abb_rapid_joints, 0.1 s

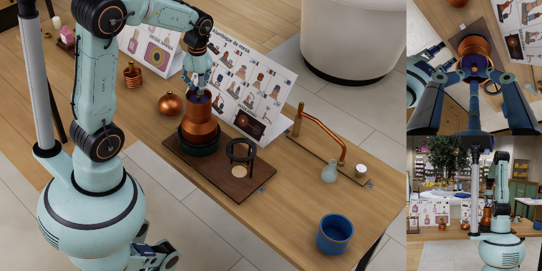R joints 2 -2 118 0 55 57, 355 -18 278, 0 -1 -100, 50 -86 1, 18, tips 0 -17 146, 15 8 146, -15 8 146. Torso joints 245. Base. Camera -460 -861 1307, 48 48 -73, 71 -71 0
MoveAbsJ [2.5,-2.4,117.9,-0.2,55.4,57.5], vmax, fine, tool0;
g_MoveTo 18.2;
Set_thumb [0.0,-17.4,146.4];
Set_index [14.6,8.5,146.1];
Set_middle [-14.8,8.4,146.4];
Set_torso [244.6];
Set_base [0.0,0.0,0.0];

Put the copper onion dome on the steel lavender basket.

MoveAbsJ [0.9,-2.2,116.7,-3.6,56.8,53.9], vmax, fine, tool0;
g_MoveTo 69.0;
Set_thumb [0.0,-46.2,146.4];
Set_index [40.2,23.3,146.1];
Set_middle [-40.5,23.3,146.4];
